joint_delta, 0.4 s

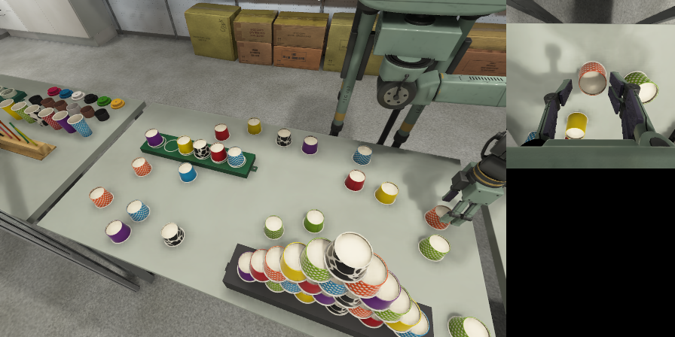R joints -91 96 75 124 -103 -99 56, 564 186 890, 0 0 -100, 100 -1 0, 63. Torso joints 608. Base. Camera 1037 -183 1517, -57 -25 -78, -33 94 -7

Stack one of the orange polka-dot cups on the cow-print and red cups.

R502479529500534512505500 B500500500
